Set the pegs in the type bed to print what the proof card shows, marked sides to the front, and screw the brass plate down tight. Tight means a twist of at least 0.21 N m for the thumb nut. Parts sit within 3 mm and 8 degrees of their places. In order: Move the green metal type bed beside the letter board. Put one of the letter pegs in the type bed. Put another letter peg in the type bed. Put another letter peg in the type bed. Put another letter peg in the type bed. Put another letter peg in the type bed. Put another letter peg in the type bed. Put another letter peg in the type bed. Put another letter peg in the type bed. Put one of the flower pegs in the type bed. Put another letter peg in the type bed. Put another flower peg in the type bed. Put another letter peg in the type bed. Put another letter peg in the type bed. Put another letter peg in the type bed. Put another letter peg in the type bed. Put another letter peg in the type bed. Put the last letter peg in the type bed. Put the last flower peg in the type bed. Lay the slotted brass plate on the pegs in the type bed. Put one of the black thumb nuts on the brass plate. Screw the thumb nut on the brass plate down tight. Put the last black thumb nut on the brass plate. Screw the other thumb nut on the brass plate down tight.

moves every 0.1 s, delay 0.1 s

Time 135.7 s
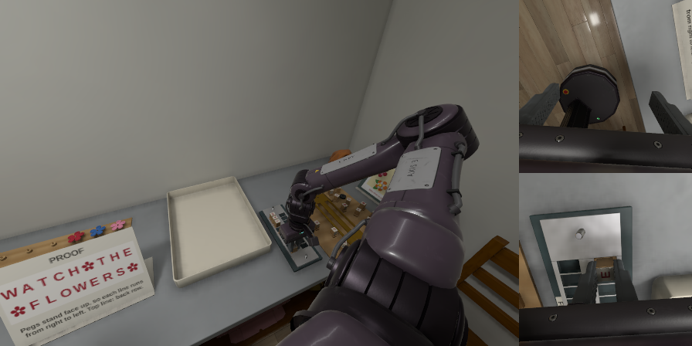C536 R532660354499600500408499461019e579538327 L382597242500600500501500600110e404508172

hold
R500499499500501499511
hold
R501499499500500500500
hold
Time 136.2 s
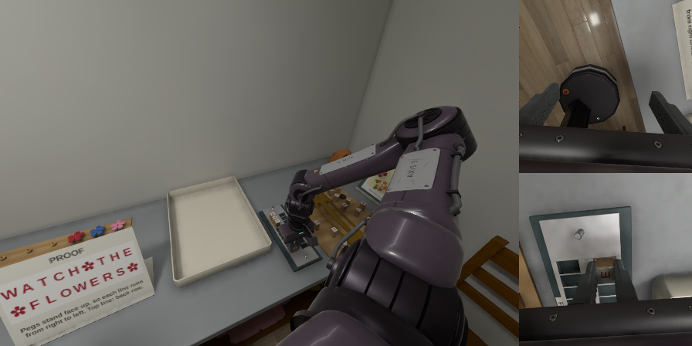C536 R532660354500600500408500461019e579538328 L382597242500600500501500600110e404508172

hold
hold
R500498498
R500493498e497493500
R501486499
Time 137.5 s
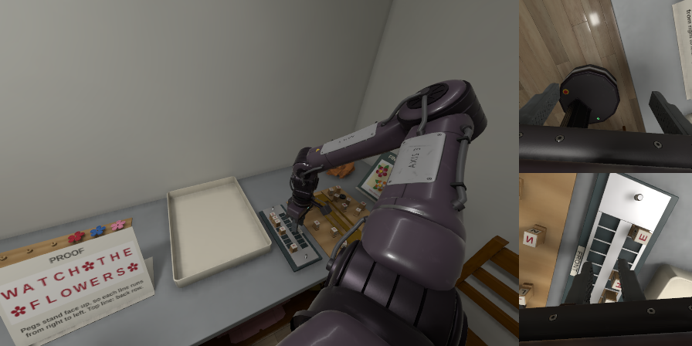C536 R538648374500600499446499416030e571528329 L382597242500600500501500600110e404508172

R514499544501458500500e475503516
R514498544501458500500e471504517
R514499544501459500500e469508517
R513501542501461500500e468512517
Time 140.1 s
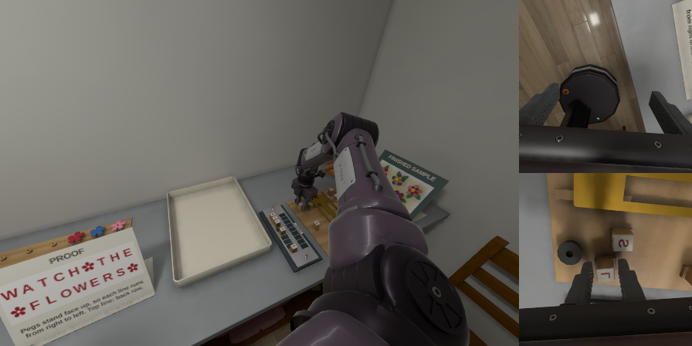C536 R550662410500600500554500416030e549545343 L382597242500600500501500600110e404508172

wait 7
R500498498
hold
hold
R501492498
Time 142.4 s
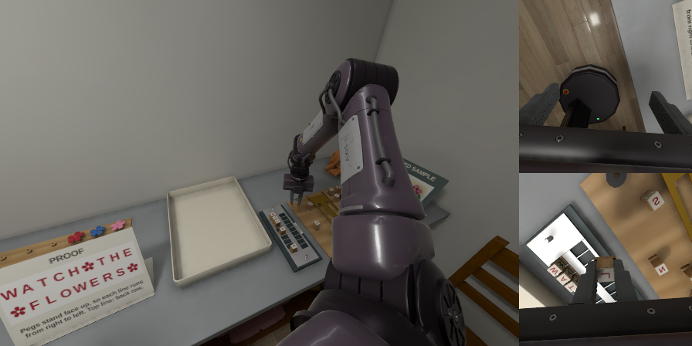C536 R536643393500600500600500502019e544519335 L382597242500600500501500600110e405508172

R488515483500471500500e499506504
R493514489500482500500e497507505
R496508494500492500500e499506504
R498503497500497500500e500504502
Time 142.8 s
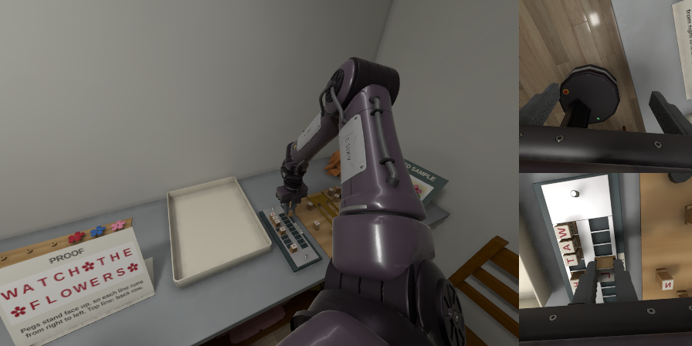C536 R532649388500600500593500537019e544521335 L382597242500600500501500600110e404508172

hold
hold
hold
R500500500
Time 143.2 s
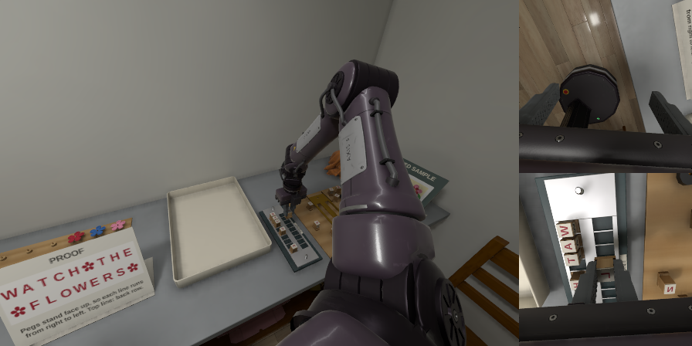C536 R531650387500600500592500539019e544521336 L382597242500600500501500600110e404508172

R499501501
R499503500
R499504500
R500508500
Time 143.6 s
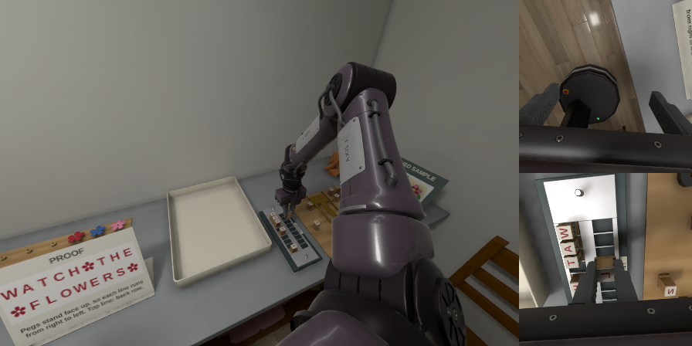C536 R531651388500600500592500539019e544522336 L382597242500600500501500600110e404508172

R500512499
R500513499
R500511499
R501508499
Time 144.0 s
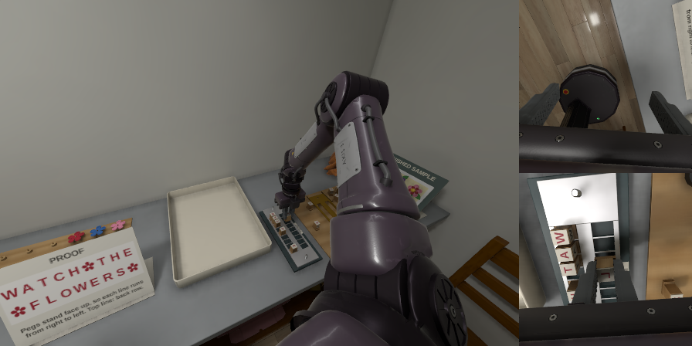C536 R531657388500600500592500539019e543527339 L382597242500600500501500600110e404508172

R500506498
R500505498
R500504499
R500502499500499500500
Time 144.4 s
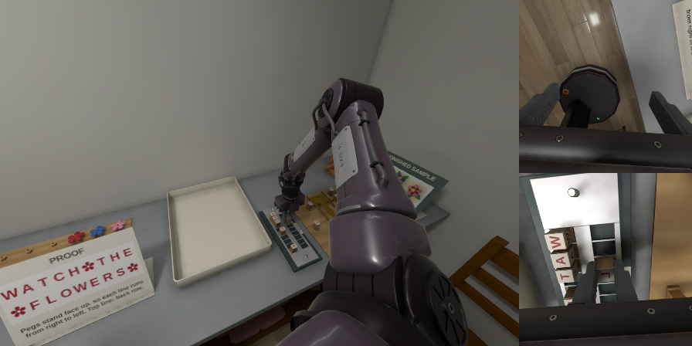C536 R531659388500600500592500539019e543529340 L382597242500600500501500600110e404508172

hold
hold
R500499499501500500511
hold
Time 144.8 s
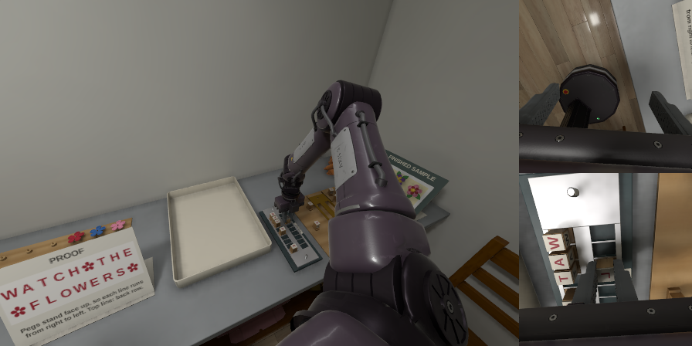C536 R531660388500600500592500540019e543530340 L382597242500600500501500600110e404508172

hold
hold
hold
hold
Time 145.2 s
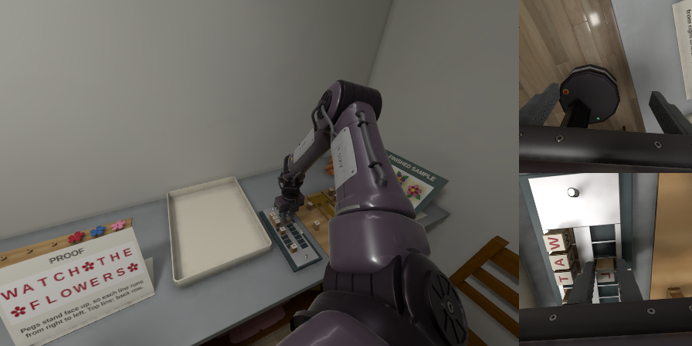C536 R530660388500600500592500540030e543530340 L382597242500600500501500600110e404508172

R501497498
R501492498
R501484498500501500500
R503474497500504500500
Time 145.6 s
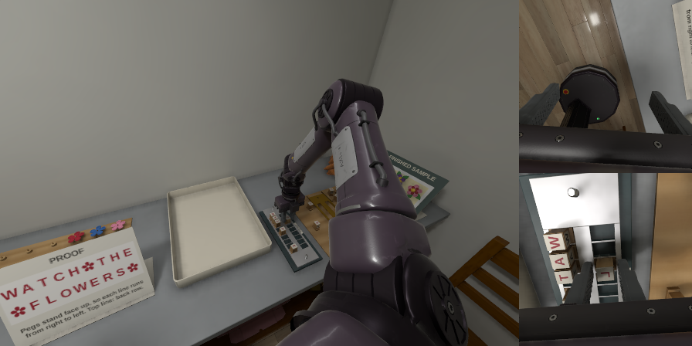C536 R531658388500600500592500539030e543527339 L382597242500600500501500600110e404508172

R507468495500509500500
R514476490500518500500
R522489485500528500500
R529497482499537500500e528498491
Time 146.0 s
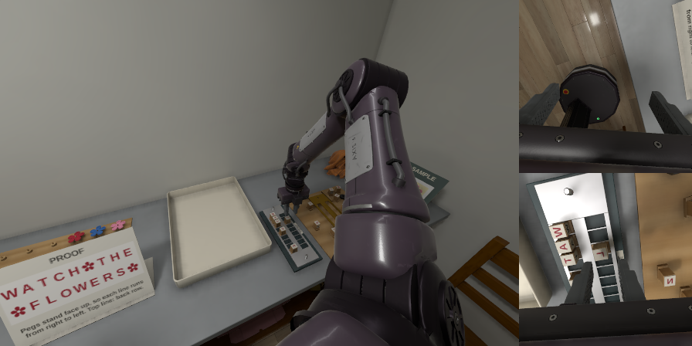C536 R534648386500600501597500525030e549520334 L382597242500600500501500600110e405508172

R533499480499542500500e530499489
R534500479500543500500e530499487
R533499478500544500500e529499486
R533499478500544500500e526499485
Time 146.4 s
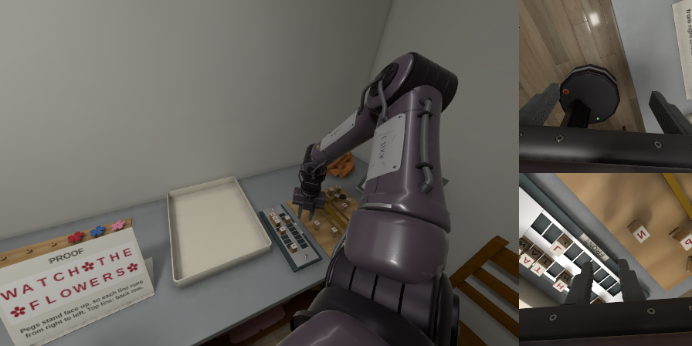C536 R549648377500600500591500458030e565519327 L382597242500600500501500600110e404508172

R534499479500544500500e523499485
R534500479500544500500e520498485
R534499479500544500500
R534500479499543500500
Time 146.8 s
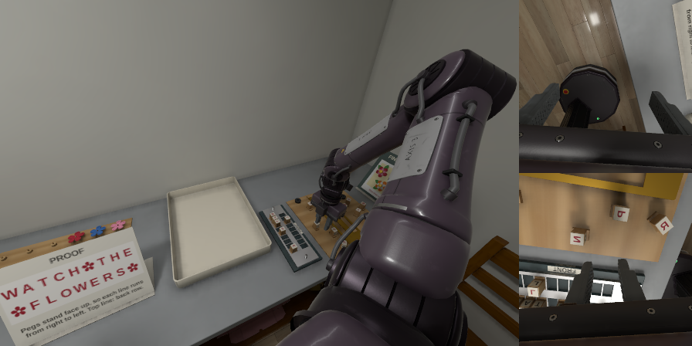C536 R562648369499600501551501414030e573518321 L382597242500600500501500600110e404508172

R532501479499542500500
R528505482500537499500
R522509485500529499500
R514509490500518500500
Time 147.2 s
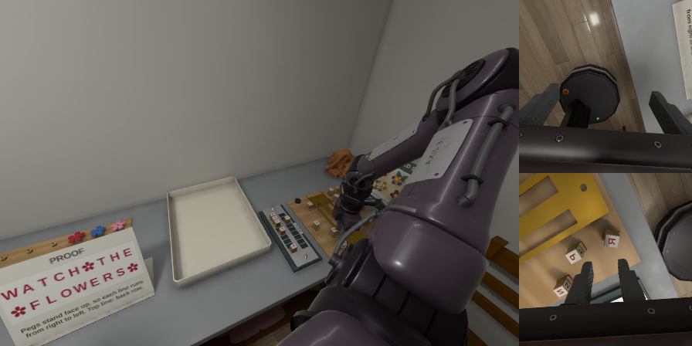C535 R577650360500600500486500401030e580518314 L382597243500600500501500600110e404508172

R507507495500509500500
R503503498500504500500
hold
hold
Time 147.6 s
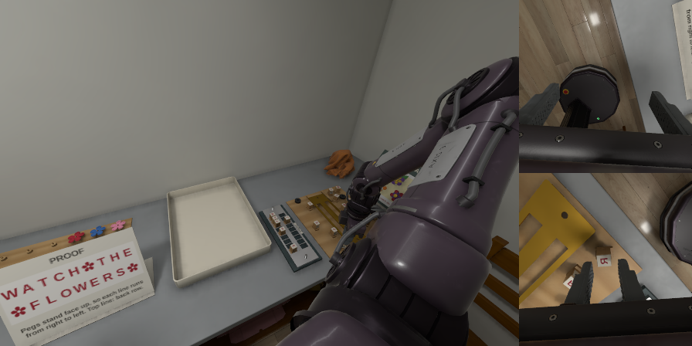C536 R580653358500600500473500404030e582520314 L381597242500600500501500600110e404508172

R500502499500498500500
R500507500
R500511500500498500500
R499514499
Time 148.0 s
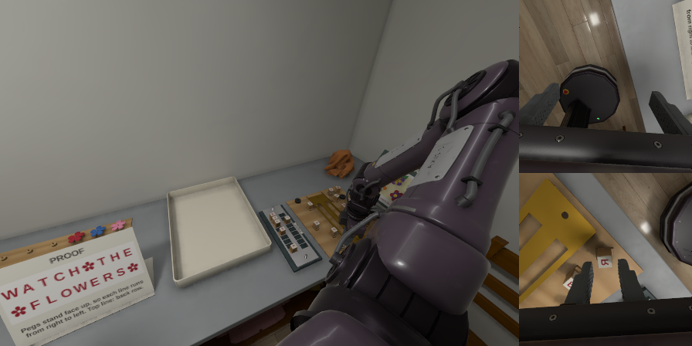C535 R580655359500600500475500403030e582522316 L382597243500600500501500600110e404508172

R500514499
R500512498
R500508498
R500504499
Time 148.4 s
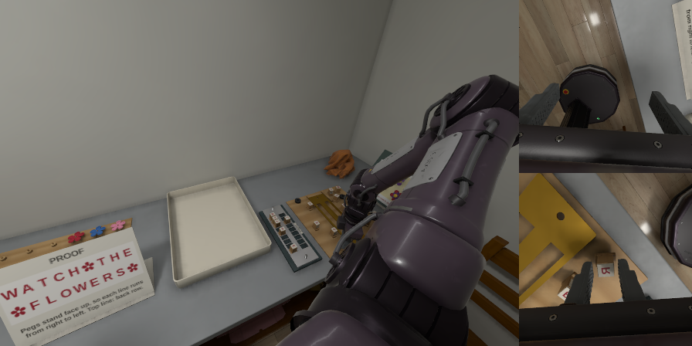C536 R579661358500600500475500403030e583526318 L381597242500600500501500600110e404508172

hold
R500500499
R500499499500500500470
hold
R500499499
hold
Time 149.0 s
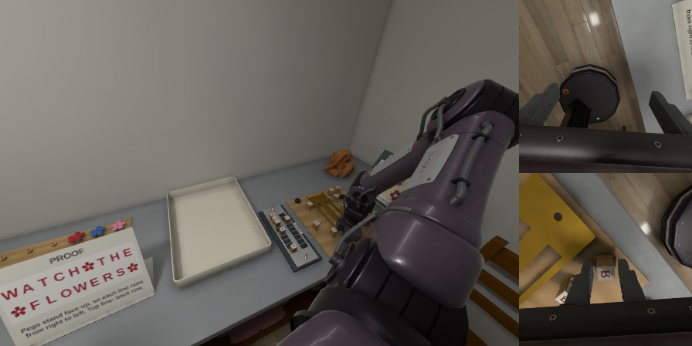C536 R579662359500600500475500403030e583527319 L381597242500600500501500600110e404508172

hold
hold
hold
hold
R500492499
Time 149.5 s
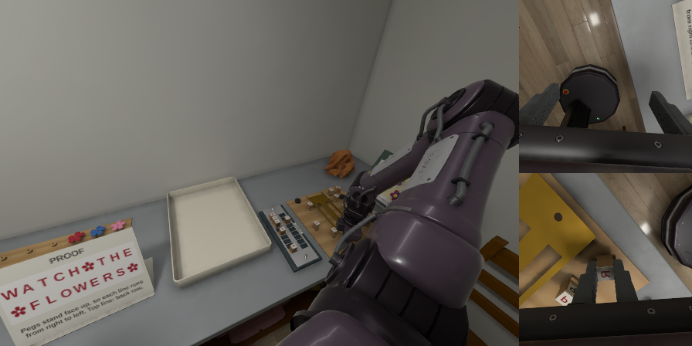C536 R579662359500600500475500403019e583527319 L381597242500600500501500600110e404508172

R500483499
R500468499501499500500
R498457499500496500500
R492462500500487500500
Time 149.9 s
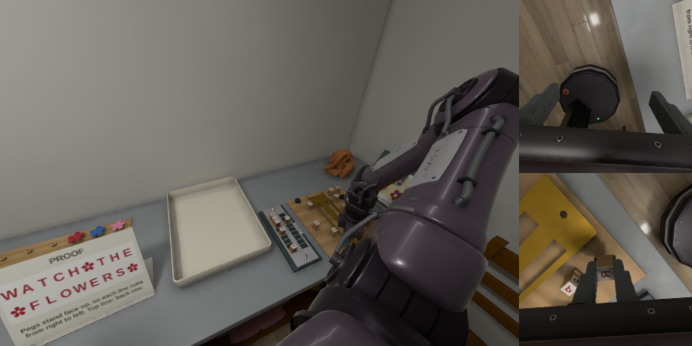C536 R579652359500600500477500403019e581517313 L381597242500600500501500600110e404508172

R485476503500477500500
R480489506500467500500e484491507
R475497507500459500500
R472500507500456500500
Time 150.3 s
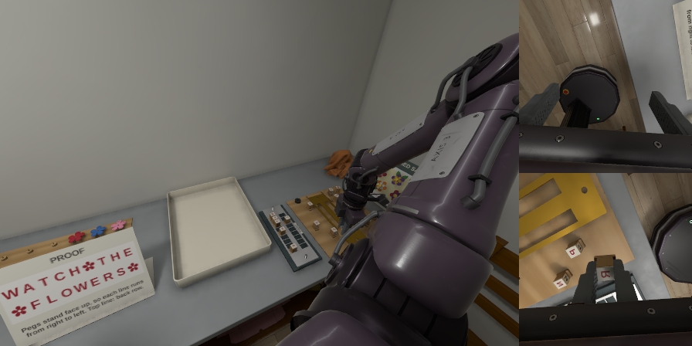C535 R572643361500600500517500401019e575512314 L381597243500600500501500600110e404508173

R471499506500455500500
R472498505501455500500
R472498505501455500500e479497512
R471499504500455501500e476497513
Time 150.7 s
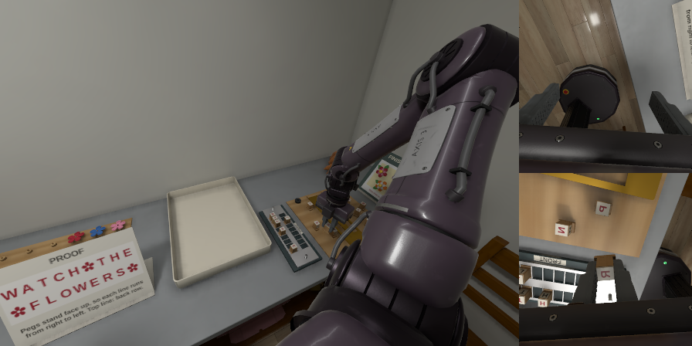C536 R560643364500600500576500435019e567511319 L382597242500600500501500600110e404508172

R471500504500454500500
R471500505500454500500
R472502504500456500500e487505510
R475509503501462501500e492510512
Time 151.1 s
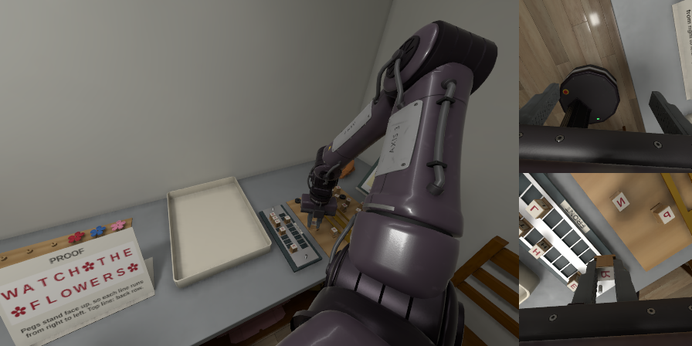C536 R547643367500600500600500499019e558511324 L382597242500600500501500600110e404508172

R480515501501469501500e489512514
R488513500500480500500
R494508500500490500500
R498503500
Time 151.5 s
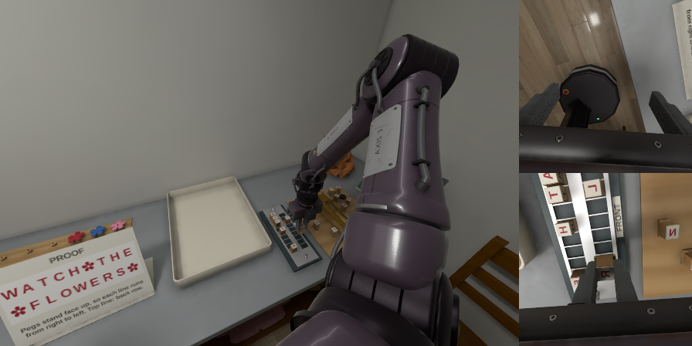C536 R539649368500600500593500538019e555515329 L382597242500600500501500600110e404508172

hold
R501499498500500500500
hold
R500500499
